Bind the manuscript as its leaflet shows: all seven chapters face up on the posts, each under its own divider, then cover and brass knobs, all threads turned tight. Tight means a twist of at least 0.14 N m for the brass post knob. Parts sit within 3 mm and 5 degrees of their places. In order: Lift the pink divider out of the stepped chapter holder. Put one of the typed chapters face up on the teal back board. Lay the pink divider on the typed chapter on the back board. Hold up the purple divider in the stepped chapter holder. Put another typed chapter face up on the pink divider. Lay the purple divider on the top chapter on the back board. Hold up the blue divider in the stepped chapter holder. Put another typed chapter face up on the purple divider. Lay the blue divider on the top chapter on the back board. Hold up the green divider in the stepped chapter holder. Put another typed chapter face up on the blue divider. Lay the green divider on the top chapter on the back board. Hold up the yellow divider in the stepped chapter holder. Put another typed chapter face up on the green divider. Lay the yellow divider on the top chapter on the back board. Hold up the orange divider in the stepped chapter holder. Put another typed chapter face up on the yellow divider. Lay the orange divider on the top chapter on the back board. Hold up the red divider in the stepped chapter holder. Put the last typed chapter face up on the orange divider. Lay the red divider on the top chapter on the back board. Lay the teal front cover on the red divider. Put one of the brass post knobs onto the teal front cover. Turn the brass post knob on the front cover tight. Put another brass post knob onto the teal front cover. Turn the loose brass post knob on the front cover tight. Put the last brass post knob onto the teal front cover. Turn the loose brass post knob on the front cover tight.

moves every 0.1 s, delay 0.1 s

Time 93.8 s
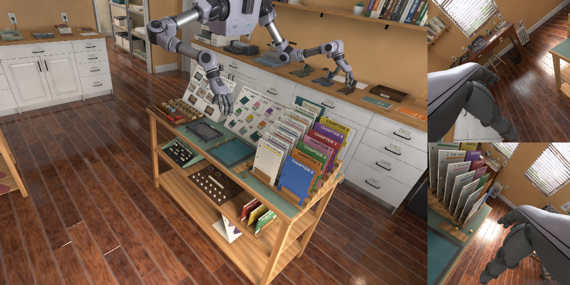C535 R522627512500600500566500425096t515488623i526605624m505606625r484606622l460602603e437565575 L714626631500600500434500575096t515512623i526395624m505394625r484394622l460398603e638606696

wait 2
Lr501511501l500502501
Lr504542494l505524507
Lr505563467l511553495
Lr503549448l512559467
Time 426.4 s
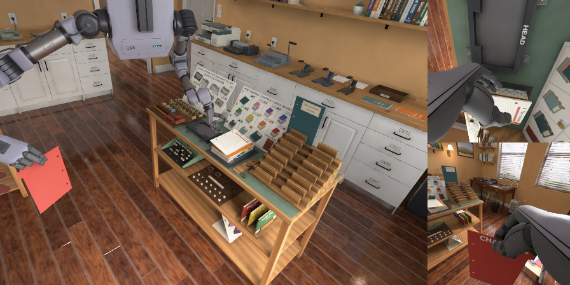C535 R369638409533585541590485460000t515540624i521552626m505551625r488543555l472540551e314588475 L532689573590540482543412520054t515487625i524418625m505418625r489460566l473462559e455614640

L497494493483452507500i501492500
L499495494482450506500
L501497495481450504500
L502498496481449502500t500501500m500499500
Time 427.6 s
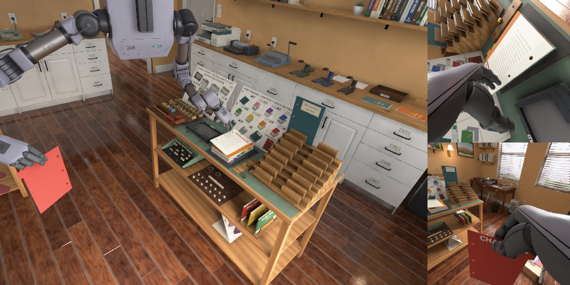C535 R369638409533585541590485460000t515540624i521552626m505551625r488543555l472540551e314588475 L529687571499586551412476540078t515500625i525407625m505407625r489460566l473462559e460628622

L498503500481452488500
L497504500481452487500
L496504499481452486500
L495504499482453485500
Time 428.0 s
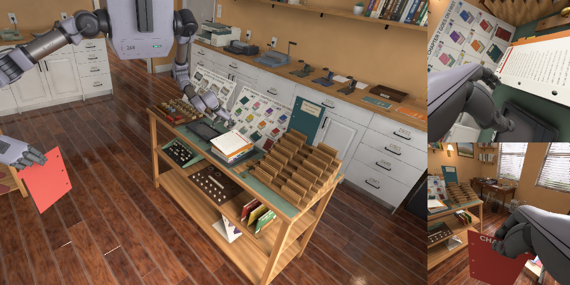C535 R369638409533585541590485460000t515540624i521552626m505551625r488543555l472540551e314588475 L528689570490598519403494476078t515500625i525407625m505407625r489460566l473462559e459629620

L495505498484457485500
L497509498488468488500
L500512497492479492500
L502514496496489496500
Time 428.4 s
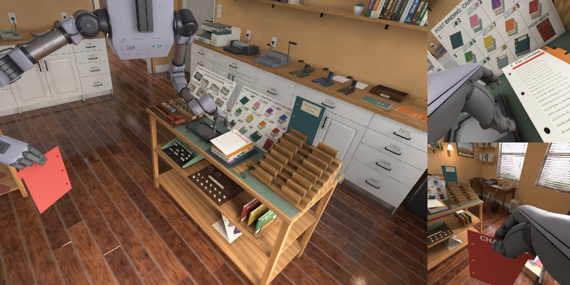C535 R369638409533585541590485460000t515540624i521552626m505551625r488543555l472540551e314588475 L527692569503600497427500432078t515500625i525407625m505407625r489460566l473462559e454630615

L503514496
L502509498
hold
L500500500
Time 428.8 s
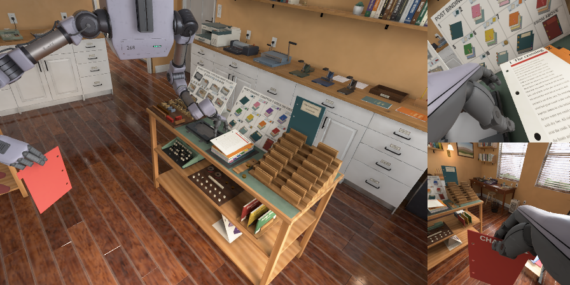C535 R369638409533585541590485460000t515540624i521552626m505551625r488543555l472540551e314588475 L528697567507600494434500425078t515500625i525407625m505407625r489460566l473462559e455632612

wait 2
L501500499
L502501497499500499500
L503501496
L503501496499500499500
L504501496
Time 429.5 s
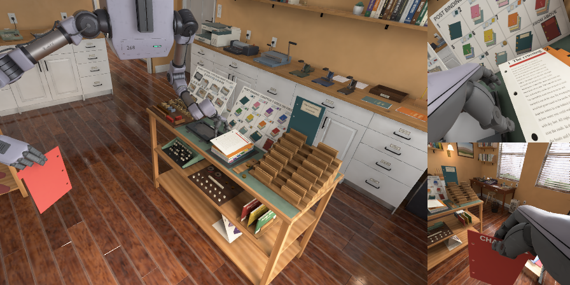C535 R369638409533585541590485460000t515540624i521552626m505551625r488543555l472540551e314588475 L528697567508599493433500425078t515500625i525407625m505407625r489460566l473462559e455632611

L504501496
L504500496
L504500496
L504500496
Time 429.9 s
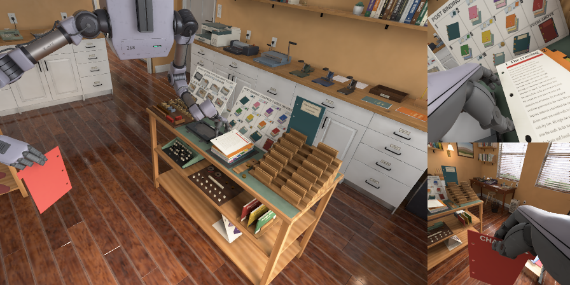C535 R369638409533585541590485460000t515540624i521552626m505551625r488543555l472540551e314588475 L530697565508599492433500425078t515500625i525407625m505407625r489460566l473462559e457633610

L504500496
L504500496
L504500496
L504500496
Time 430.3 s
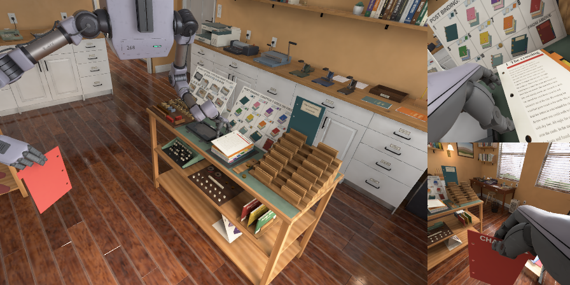C535 R369638409533585541590485460000t515540624i521552626m505551625r488543555l472540551e314588475 L532697563508599492433500425078t515500625i525407625m505407625r489460566l473462559e458633609

L503500497
L502500498
L502500498
hold
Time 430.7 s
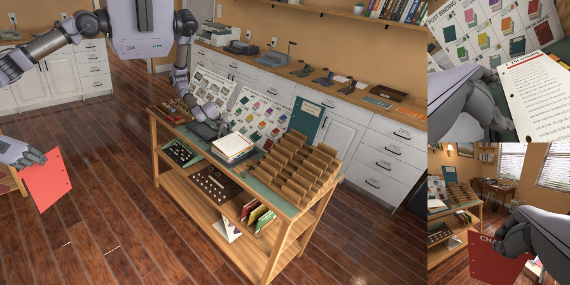C535 R369638409533585541590485460000t515540624i521552626m505551625r488543555l472540551e314588475 L533697562508599492433500425078t515500625i525407625m505407625r489460566l473462559e460634607

hold
L499500501
L498500502
L497500502
